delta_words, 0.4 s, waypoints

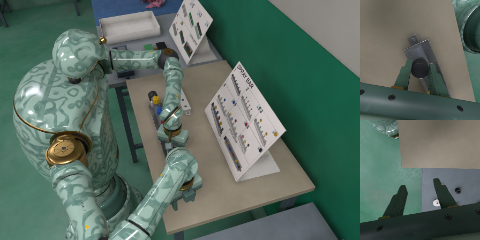R -15 857 462, 0 100 1, 86 0 51, 52. L -52 942 734, 0 100 0, -93 0 36, 30. Base. Camera 1023, -2 72 69, 100 3 0

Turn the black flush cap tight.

R right 0 cw 1 L right 1 cw 51 close 30 B500500500
